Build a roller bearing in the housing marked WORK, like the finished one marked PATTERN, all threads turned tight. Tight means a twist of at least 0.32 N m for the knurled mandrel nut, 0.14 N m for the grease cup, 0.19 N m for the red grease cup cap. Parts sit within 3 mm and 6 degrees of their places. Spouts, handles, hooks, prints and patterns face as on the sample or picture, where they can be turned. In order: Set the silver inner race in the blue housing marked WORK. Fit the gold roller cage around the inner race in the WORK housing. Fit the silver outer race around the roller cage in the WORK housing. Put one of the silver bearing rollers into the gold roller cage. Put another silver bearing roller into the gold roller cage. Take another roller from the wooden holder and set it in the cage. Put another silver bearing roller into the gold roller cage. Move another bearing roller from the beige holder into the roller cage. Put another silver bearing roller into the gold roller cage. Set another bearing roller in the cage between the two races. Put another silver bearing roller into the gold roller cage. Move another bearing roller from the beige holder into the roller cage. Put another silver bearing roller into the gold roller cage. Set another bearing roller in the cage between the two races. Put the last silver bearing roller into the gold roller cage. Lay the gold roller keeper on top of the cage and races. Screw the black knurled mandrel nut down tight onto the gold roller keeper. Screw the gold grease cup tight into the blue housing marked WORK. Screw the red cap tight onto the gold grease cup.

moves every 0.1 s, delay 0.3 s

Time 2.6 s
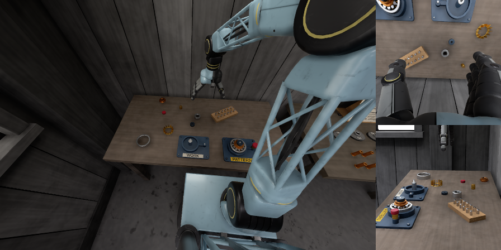C554 R534633404500600499400501508152t500408676i530590678m500590678r470590678e558510304

hold
B498500505
B492500516
B484500532
R498499498 B477499546
B472499557
R498500499 B469498563
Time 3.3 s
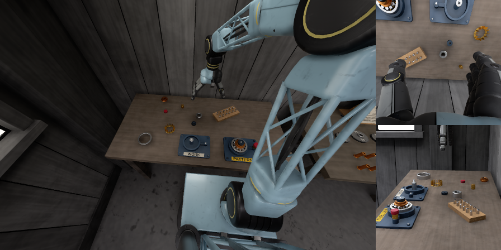C554 R534633404500600499400500508152t500408676i530590678m500590678r470590678e558510304

B468498565
B469498562
B473499554
B478499544
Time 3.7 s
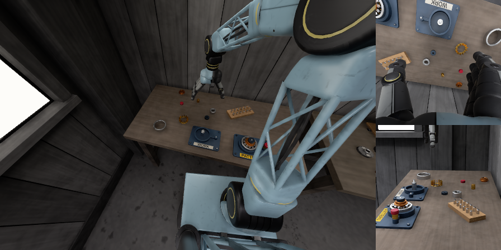C554 R534633404500600499400500508152t500408676i530590678m500590678r470590678e559510306

R502500501 B485499530
B493500515
R503500502 B501500509
B509500517
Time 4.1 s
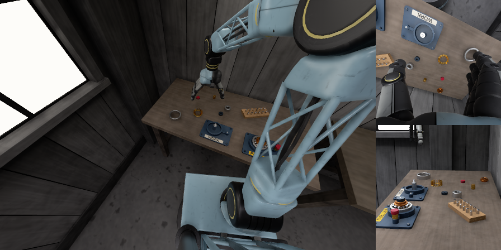C554 R534633404501600499400501508152t500408676i530590678m500590678r470590678e559510305

R499500500 B516500533
B523501547
R498501500 B528501558
B532501564
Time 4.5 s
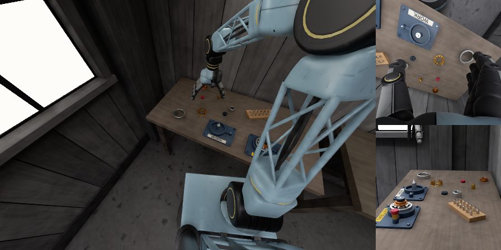C554 R534632404500600499400500508152t500408676i530590678m500590678r470590678e558510303

B533502567
B533502568
B531502563
B527501555
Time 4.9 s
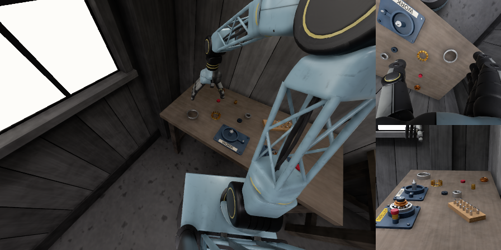C554 R534633404500600499400500508152t500408676i530590678m500590678r470590678e559510302

B522501545
B516500532
R501499500 B508500517
R503499500
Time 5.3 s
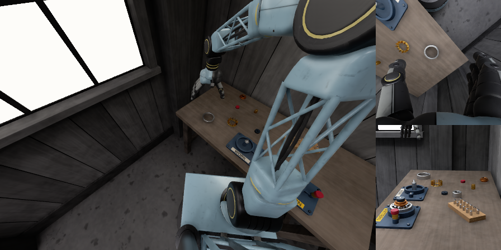C554 R534633404501600499400501508152t500408676i530590678m500590678r470590678e559510303

hold
hold
hold
hold
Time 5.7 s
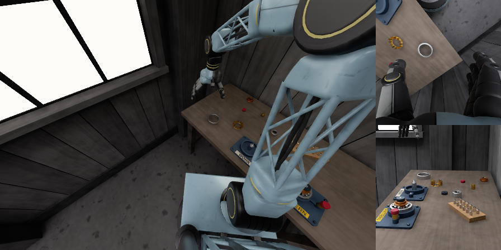C554 R535633404501600499400501508152t500408676i530590678m500590678r470590678e558510304

hold
Ri500503499r500503499
Ri500513494r500512494
Ri500520490r500520490
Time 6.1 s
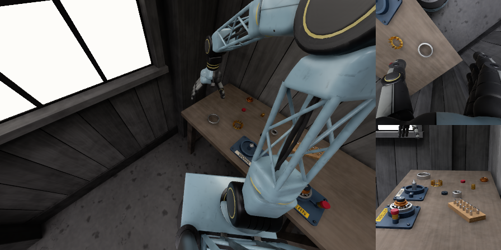C554 R534633404500600499400500508152t500408676i530590678m500590678r470590678e558510304

Ri500528483r500528483
Ri500522485r500522485
Ri500512491
Ri500506495r500506495
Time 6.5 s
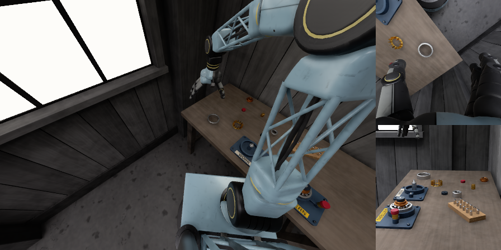C554 R534633404500600499400500508152t500408676i530606671m500590678r470605671e558510304

Ri500503497
hold
R500494500t500504500i500502498m500496500
R502485499t500507500m500493500r500502498
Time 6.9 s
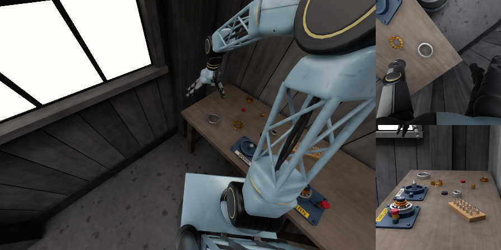C554 R534633404500600499400500508152t500407676i530623659m500590678r470620661e558510304

R514486497t500510500m500490500
R532496495t500510500m500490500
R544508493t500510499m500490499
R549516492t500508499m500490499
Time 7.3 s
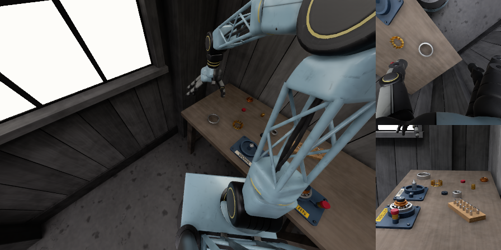C554 R535629404500600499400500508148t500413676i530622660m500584679r470623659e558509303

R550520492t500507500m500490500
R550521492t500506500m500490500
R550521492t500507500m500489500
R550521491t500508500m500488500
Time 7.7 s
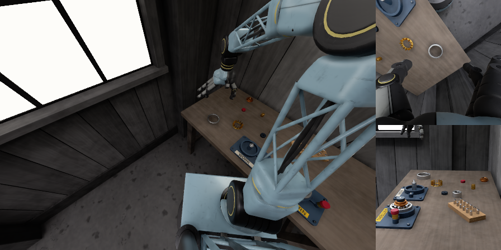C554 R551632401500600499400500508126t500423676i530622660m500573678r470622660e561508299

R550521492t500508499m500488500
R550521492t500508499m500488500
R551520491t500508500m500488500
R551520491t500509500m500495500
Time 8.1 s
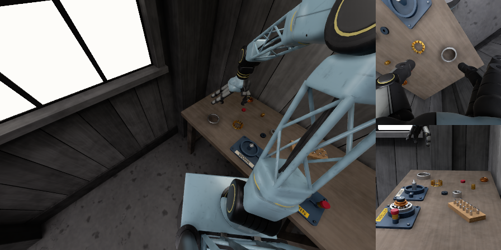C554 R573641398500600499400500508106t500431676i530622660m500560678r470622660e567509301

R551521492t500509500m500495500
R549521492t500510500m500496500
R549521492t500510500
R550520491t500510500m500498500
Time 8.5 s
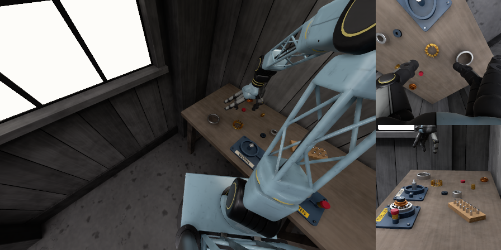C554 R598651394499600499400500508083t500441676i530622660m500547678r470622660e574511304

R550521492t500504500i500502498m500492499r500502498
R550521492t500512499i500499501m500478496r500499501
R550520492t500502500i500503497m500501500r500503497
R550520491t500501500i500504496r500504496
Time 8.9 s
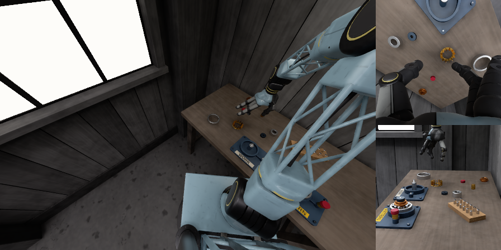C554 R619660390499600499400499508068t500451676i530622660m500543678r470622660e584515309

R550521491500499499500
R550522491t500499500i500505496r500505496
R548524492i500503497r500503497
R545528493i500503497r500503497
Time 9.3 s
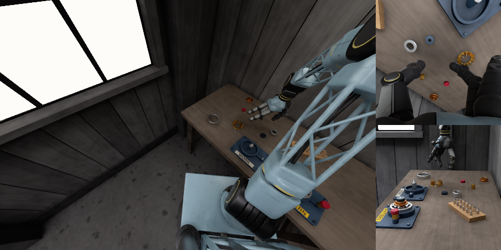C554 R641669387499600499400499507061t500455676i530621660m500540678r470621660e596521313

R537533494
R527537495
R516534498
R506527499
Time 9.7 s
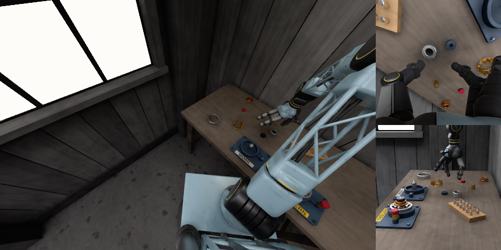C554 R661681383499600499400499507064t500455676i530624657m500543678r470624657e609529317

R501516500
R500506499
hold
R499499500
